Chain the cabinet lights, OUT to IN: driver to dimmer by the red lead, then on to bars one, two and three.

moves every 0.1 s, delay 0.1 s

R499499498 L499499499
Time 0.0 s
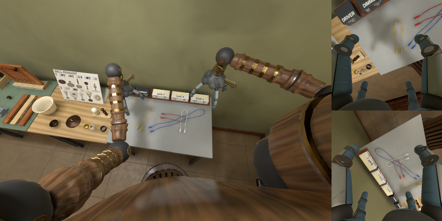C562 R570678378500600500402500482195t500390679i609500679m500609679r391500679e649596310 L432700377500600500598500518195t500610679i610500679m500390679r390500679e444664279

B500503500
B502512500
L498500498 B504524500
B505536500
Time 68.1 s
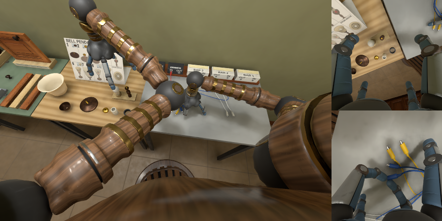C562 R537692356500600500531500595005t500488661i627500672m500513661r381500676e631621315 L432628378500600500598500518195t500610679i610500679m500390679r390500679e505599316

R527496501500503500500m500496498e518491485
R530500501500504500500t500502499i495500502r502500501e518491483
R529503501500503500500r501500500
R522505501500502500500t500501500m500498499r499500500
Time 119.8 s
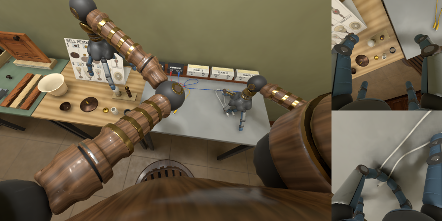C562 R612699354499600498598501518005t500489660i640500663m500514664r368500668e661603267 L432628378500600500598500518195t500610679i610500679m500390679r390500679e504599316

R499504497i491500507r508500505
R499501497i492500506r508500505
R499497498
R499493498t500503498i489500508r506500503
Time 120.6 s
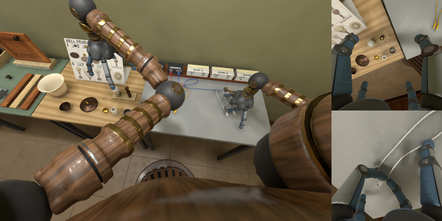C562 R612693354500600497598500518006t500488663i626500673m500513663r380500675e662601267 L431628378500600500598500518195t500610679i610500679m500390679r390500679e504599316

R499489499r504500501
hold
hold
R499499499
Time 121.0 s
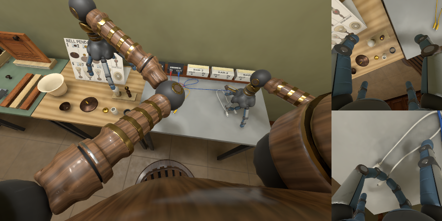C562 R612690354500600496598500518005t500487663i626500673m500512664r385500677e663598268 L431628378500600500598500518195t500610679i610500679m500390679r390500679e504599316

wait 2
R500494500500495500500t500504497m500492494
R501488502499489500500m500493494
R503483508499480500500t500503498m500494495r499500500
R506481515498471499500i505500497r498500499
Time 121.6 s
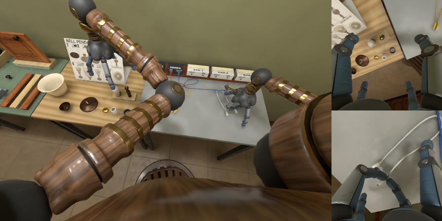C562 R612688354501600496597500525005t500487663i626500673m500512664r385500677e663596269 L431628378500600500598500518195t500610679i610500679m500390679r390500679e504599316

R509482520498464498500m500494496r496500499e502470530
R511486524498459498500i506500496m500495496r496500498e500470532
R511489524498457498500i505500497r495500498e498475529
R511491523498457498500i504500497m500495497r496500498e497480525
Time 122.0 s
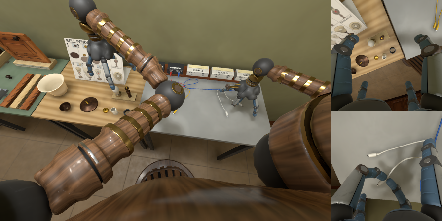C562 R616681363505600494571500570005t500487663i629500671m500512663r381500675e664584280 L431628378500600500598500518195t500610679i610500679m500390679r390500679e504599316

R511493522499457497500r496500498e497479522
R511495522500457497500i503500498e497482518
R510496522501456497500i499500500r497500499e497483515
R511498521501456497500i499500500r498500499
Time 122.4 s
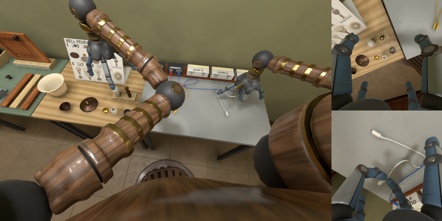C562 R621678373512599498513501599005t500487663i633500668m500512664r377500673e663574289 L431628378500600500598500518195t500610679i610500679m500390679r390500679e504599316

R511498522501457497500i500500499
R511498522502457497500i497500502e498488508
R511498522502458497500i495500503r499500499
R511498522503459497500
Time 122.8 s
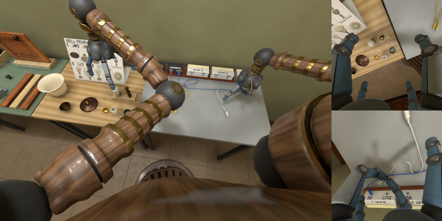C562 R627678384514599508449500586005t500487663i632500668m500512664r375500673e663568293 L431628378500600500598500518195t500610679i610500679m500390679r390500679e504599316

R512499523503461498500
R513500523503463499500e499499503
R512503522503467499500e498501505
R510506521503471499500
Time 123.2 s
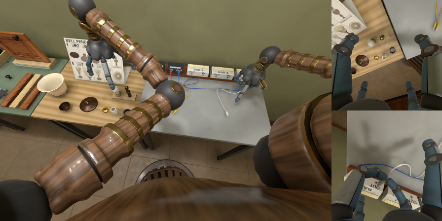C562 R632678395509598518409500542005t500487663i627500671m500512664r374500672e662565294 L431627378500600500598500518195t500610679i610500679m500390679r390500679e504599316

R507511517502482500500
R505515510501493500500
R502513504
R499508501
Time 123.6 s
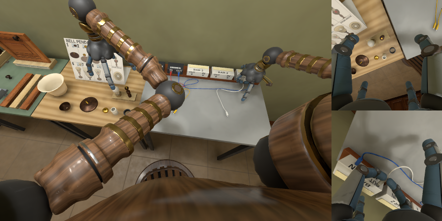C562 R636683403503598522401500515005t500487663i627500671m500512664r374500672e661570296 L431628378500600500598500518195t500610679i610500679m500390679r390500679e504599316

R499503499
R499500498
hold
hold
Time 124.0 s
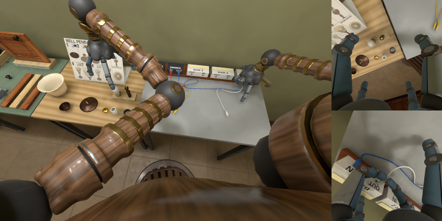C562 R636686403503597522401500515005t500487663i627500671m500512664r374500672e661572297 L431628377500600500598500518195t500610679i610500679m500390679r390500679e504599316

hold
R499490492499507500500t500504497m500495496
R500482482496516500500t500505496i496500502m500492494r503500502e502487497
R504483468494529502500i493500503r507500504e504486492
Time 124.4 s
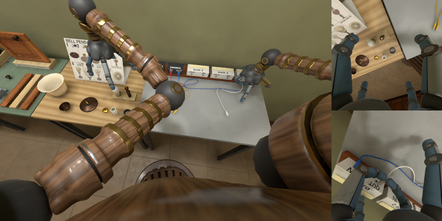C562 R636683401505598521403500522005t500487663i627500671m500512664r374500671e661571296 L431628377500600500598500518195t500610679i610500679m500390679r390500679e504599316

R508492457492540504500t500506496i493500504m500491494r508500504e505493488
R512507453491545506500i493500503r507500503e506506482
R512519457492544507500e505517482
R509525470494534506500i496500502r503500501e502523488
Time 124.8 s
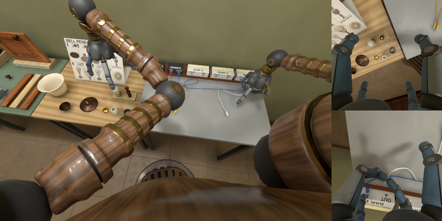C562 R640683383506600506432500573005t500488663i619500675m500513664r382500676e664567289 L431628378500600500598500518195t500610679i610500679m500390679r390500679e504599316

R504525483496522504500e499522496
R500522493498510502500e497518503
R499519497e497514504
R499515499
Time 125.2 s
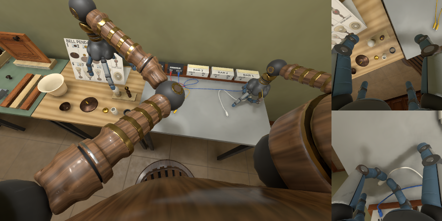C562 R642694377501600500455500589005t500488663i616500677m500513664r384500676e664576285 L431628378500600500598500518195t500610679i610500679m500390679r390500679e504599316

R500511499
R499508498
R499508498t500504497m500492495r501500501
R499508498t500501499i499500500m500497498r501500501
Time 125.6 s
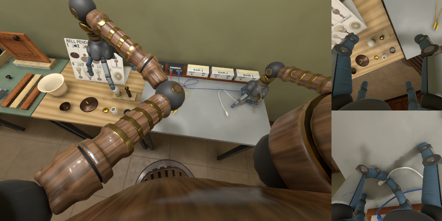C562 R642697377500600500455500589005t500488663i617500676m500513664r383500676e664579286 L431628378500600500598500518195t500610679i610500679m500390679r390500679e504599316

Rt500499500i500499500m500501500
Rt500498500m500502500r501500500
R499508498t500498500m500503500
Rt500497500i499500501m500504500
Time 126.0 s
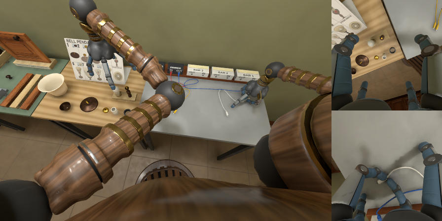C562 R643697377500600500455500589007t500486663i619500675m500514664r383500676e664579287 L432628378500600500598500518195t500610679i610500679m500390679r390500679e504599317

Rt500494500i505500498m500506500r493500497
Rt500493500i512500493m500508499r483500492
Ri522500486m500506499r481500490
Ri518500488m500503499r480500487
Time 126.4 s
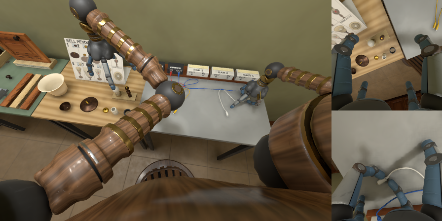C562 R642698377500600500455500589020t500480663i628500670m500520664r371500670e664579287 L432628378500600500598500518195t500610679i610500679m500390679r390500679e504599316

Ri515500489r485500488
Ri512500490r486500488
R499497498i504500496r494500494
R499495499i500500499r499500499
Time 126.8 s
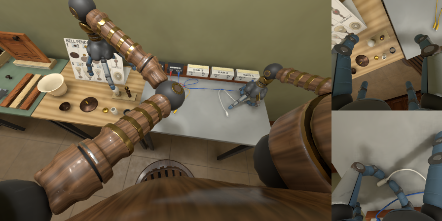C562 R642700376501600500455500589023t500478663i646500658m500522663r354500658e663580286 L431628378500600500598500518195t500610679i610500679m500390679r390500679e504599316

R500491500t500502500m500498500r502500502
R502480501500501500500t500502499i500500499m500497499r501500500
R506470501500502500500t500502500i503500497m500498500r499500499e502484501
R513471504500503501500t500502499m500497498e502485500
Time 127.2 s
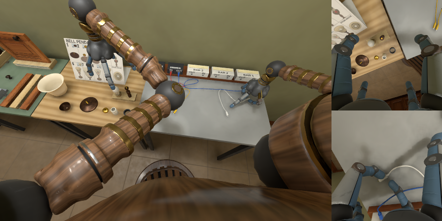C562 R643694377501600500456500590020t500480663i641500662m500520663r356500659e664577285 L431628378500600500598500518195t500610679i610500679m500390679r390500679e504599316

R518478507500504501500t500499500m500501500
R516488506499503501500t500500501m500500501r496500496
R511495505t500500501
R505499502m500500501
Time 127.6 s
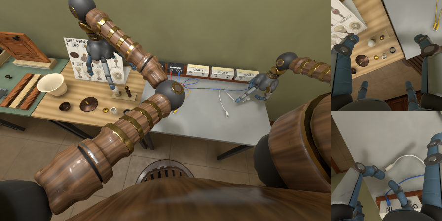C562 R650685380500600499460500591020t500480663i641500662m500520663r357500660e665572285 L431628378500600500598500518195t500610679i610500679m500390679r390500679e504599316

Rr496500496
Rr497500497
hold
hold
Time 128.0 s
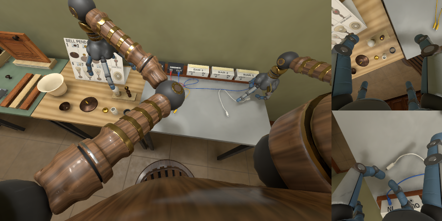C562 R650686380500600499460501591019t500481663i641500662m500520663r357500660e664572286 L431628378500600500598500518195t500610679i610500679m500390679r390500679e504599316

hold
R494502496500501500500r497500497
R488505494501502499500
R483511492501503498500
R480515491501504498500r497500497e498508503
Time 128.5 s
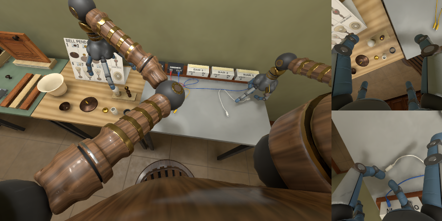C562 R648687379501600500461500592019t500481663i641500662m500520663r359500662e664573285 L431628378500600500598500518195t500610679i610500679m500390679r390500679e504599316

R483518492501504498500e497510505
R490519495r497500497e497512504
R495517497r497500497e497513504
R497513498r494500494e497511505
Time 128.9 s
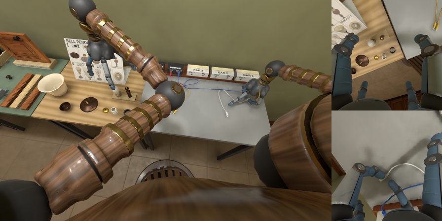C562 R642695377503600501465500594019t500481663i641500662m500520663r360500663e664577286 L431628378500600500598500518195t500610679i610500679m500390679r390500679e504599316

R498508498
R499504499
Ri507500494
hold
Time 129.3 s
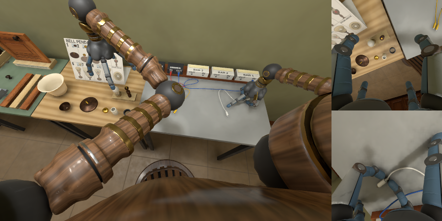C562 R641699376503600501465500594019t500481663i642500661m500520663r360500663e663580286 L431628378500600500598500518195t500610679i610500679m500390679r390500679e504599316

hold
Rt500505500i502500498m500495500
hold
Rt500505500m500495500
